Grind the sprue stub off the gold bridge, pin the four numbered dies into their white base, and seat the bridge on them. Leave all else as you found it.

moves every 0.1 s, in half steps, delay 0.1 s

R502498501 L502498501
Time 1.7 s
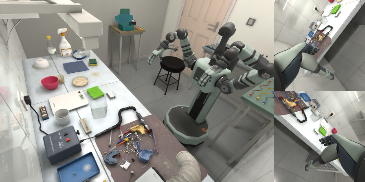C539 R547623495500600500411500453081t513490603i518589604m503590605r489590602e605585562 L618617433500600500588500547081t513510603i518411604m503411605r489410602e700586433

R502494501 L502494501
R502482501e498484499 L502482501e497482501
R501466503e497466501 L501466503e498466499
R502450504e499454497 L502450504e497454501
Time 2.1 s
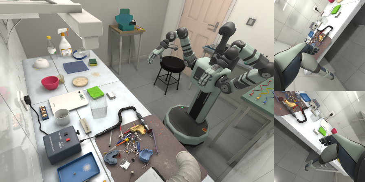C539 R547621495500600500411500453081t513490603i518589604m503590605r489590602e605584562 L618615433501600500588499547081t513510603i518411604m503411605r489410602e700585433

R502446504e502454494 L502444504e497452505
R502448501e502456494 L502448501e497452505
R502454501e501458496 L502454501e497456501
R502458501e499458497 L502458501e498458499
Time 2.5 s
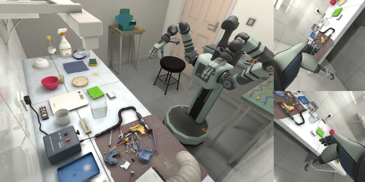C539 R547610495500600500411500454081t513490603i518589604m503590605r489590602e606575561 L618604433500600500588499547081t513510603i518411604m503411605r489410602e700575434

R502456501e498458499 L501456503e498458499
R502458501e496458499 L501458503e498458496
R501470503e492462504 L502468504e498462492
R501486503 L502486501
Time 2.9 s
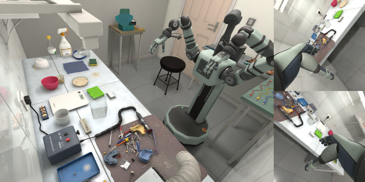C539 R548601495500600500411500453081t513490603i518589604m503590605r489590602e606566561 L618595433500600500588500547081t513510603i518411604m503411605r489410602e700566434

hold
hold
hold
hold
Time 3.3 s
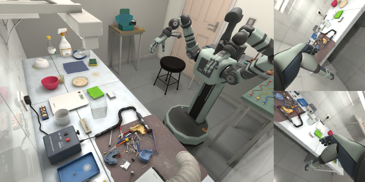C539 R547601495500600500411500453081t513490603i518589604m503590605r489590602e605563562 L618595433500600500588499547081t513510603i518411604m503411605r489410602e700564433

hold
B503497504
B508493512
B514488522
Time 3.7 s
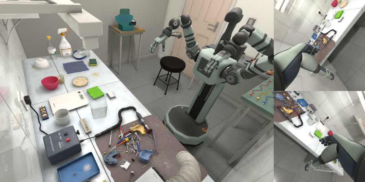C539 R547600495500600500412500453081t513490603i518589604m503590605r489590602e604563562 L619594433500600500588500548081t513510603i518411604m503411605r489410602e700564433

B519482531
B525477539
B531473547
B536470555
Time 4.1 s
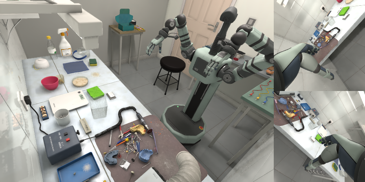C539 R539601484500600500417500445081t513490603i518589604m503590605r489590602e592563557 L616595429500600500583499556081t513510603i518411604m503411605r489410602e698564437

B540466562
B544463568
B548460573
B551458578
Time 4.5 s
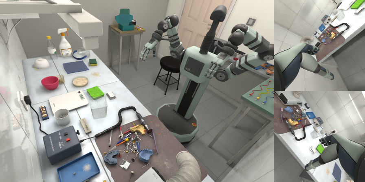C539 R528600462500600500428500430081t513490603i518589604m503590605r489590602e568563545 L614595422500600500571500570081t513510603i518411604m503411605r489410602e693564444

B553456581
B555455584
B557454586
B557454586
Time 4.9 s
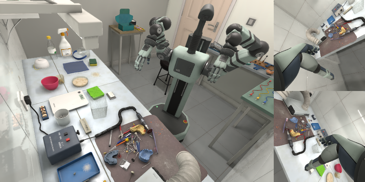C539 R520601432500600500447500415081t513490603i518589604m503590605r489590602e540563522 L612594413500600500553500585081t513510603i518411604m503411605r489410602e684564453

B556454585
B555455584
B554456582
B552458579
